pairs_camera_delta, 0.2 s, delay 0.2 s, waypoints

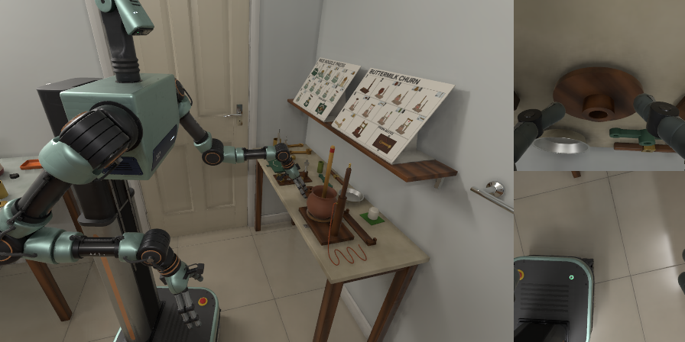R -180 383 766, 35 81 48, 8 48 -87, 126, tips 0 -75 146, 12 74 147, -12 74 147. L 224 80 1319, 46 71 53, -25 -47 85, 75, tips 0 37 145, 12 -76 145, -12 -36 146. Base. Camera 758, 3 -88 -48

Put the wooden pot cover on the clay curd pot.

R: position x=+0 y=+0 z=+0 rotation rx=+0.0 ry=-0.1 rz=-0.6 thumb thumb_x=+0 thumb_y=+0 thumb_z=+0 index index_x=+0 index_y=+0 index_z=+0 middle middle_x=+0 middle_y=+0 middle_z=+0 | L: position x=+15 y=+2 z=+7 rotation rx=-0.2 ry=-0.5 rz=-0.6 grip=+2 thumb thumb_x=+0 thumb_y=+0 thumb_z=+0 index index_x=+0 index_y=-3 index_z=-1 middle middle_x=+0 middle_y=+0 middle_z=+0 | base forward=+0 left=+0 turn_left=+0.0
